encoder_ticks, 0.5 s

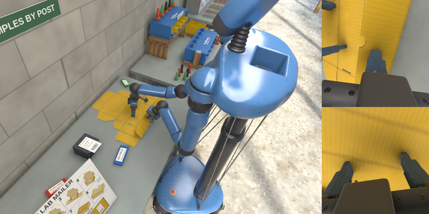R joints -21 29 62 0 -89 -8, 576 -25 15, 3 1 -100, 48 -88 0, 93. L joints -37 -6 109 -10 -75 -51, 435 -7 44, 47 -14 -87, -88 -6 -47, 0. Torso joints 704. Base. Camera -37 954 1207, 27 -66 -70, -88 -46 9
1811,2379,2751,2050,1033,1957,93,1626,1980,3285,1931,1193,1466,0,704,0,0,2048

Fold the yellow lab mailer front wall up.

1809,2376,2731,2044,1051,1955,94,1521,1967,3363,1796,1030,1780,0,703,0,0,2048
